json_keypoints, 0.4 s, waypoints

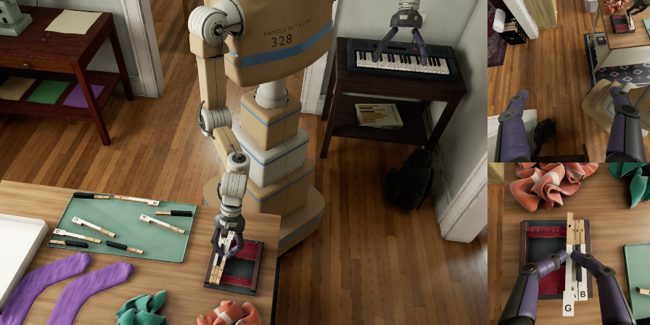R 408 -499 74, 28 -35 -90, -77 -64 1, 3, tips 0 -9 145, 0 10 145. L 340 235 430, 42 -40 -82, -74 -67 -5, 126, tips 0 75 146, 0 -74 147. Base. Camera 892 -795 1149, -52 39 -76, 60 80 0
{"right": {"points": [375.2, -457.4, 181.2, 417.0, -491.8, 73.5, 399.6, -506.3, 73.8], "thumb": [0.0, -9.4, 144.7], "index": [0.0, 9.9, 145.5]}, "left": {"points": [290.5, 282.8, 528.2, 286.5, 185.6, 426.9, 394.3, 283.9, 433.6], "thumb": [0.0, 74.6, 146.0], "index": [0.0, -74.1, 146.5]}, "base": [0.0, 0.0, 0.000]}

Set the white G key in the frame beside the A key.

{"right": {"points": [381.6, -452.6, 171.2, 423.7, -485.9, 63.4, 409.0, -499.5, 63.7], "thumb": [0.0, 13.9, 131.1], "index": [0.0, -24.4, 123.1]}, "left": {"points": [290.6, 282.8, 528.2, 286.6, 185.5, 427.0, 394.4, 283.8, 433.6]}}
